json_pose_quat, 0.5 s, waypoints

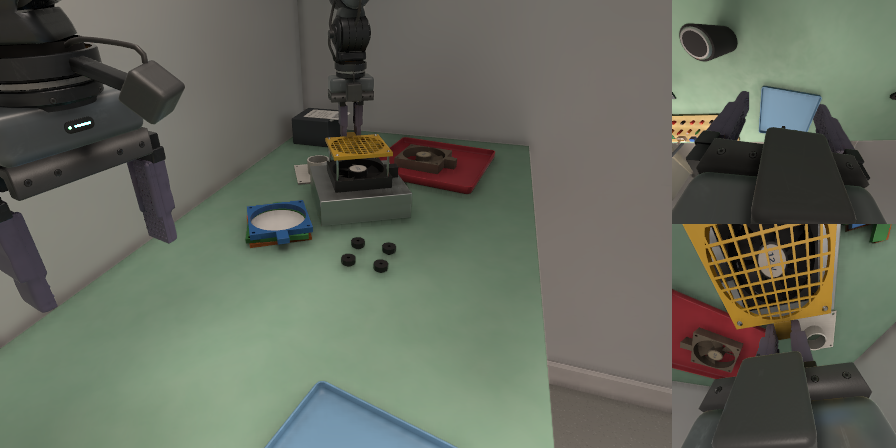R 438 -304 148, 0 0 -100, 74 67 0, 21. L 251 390 269, 0 0 -100, 0 -100 0, 94. Base. Camera -56 527 453, 47 -73 -50, -84 -54 -2
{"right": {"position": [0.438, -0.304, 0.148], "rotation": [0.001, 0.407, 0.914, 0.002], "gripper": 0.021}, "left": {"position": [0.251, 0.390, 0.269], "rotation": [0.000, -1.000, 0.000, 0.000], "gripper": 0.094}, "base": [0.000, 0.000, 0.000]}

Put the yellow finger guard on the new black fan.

{"right": {"position": [0.437, -0.304, 0.141], "gripper": 0.000}}
